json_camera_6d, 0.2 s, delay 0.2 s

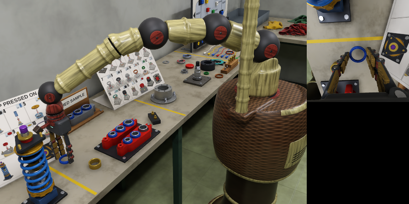R -349 212 1185, 4 88 48, -81 -25 53, 52. Base. Camera 799, -5 -88 -48
{"arm": {"position": [-0.349, 0.212, 1.185], "rotation": [-0.583, 0.409, -0.701, -0.811, -0.248, 0.530], "gripper": 0.052}, "base": [0.000, 0.000, 0.000]}

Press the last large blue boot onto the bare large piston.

{"arm": {"position": [-0.332, 0.166, 1.195], "rotation": [-0.583, 0.410, -0.701, -0.811, -0.247, 0.530], "gripper": 0.046}, "base": [0.000, 0.000, 0.000]}
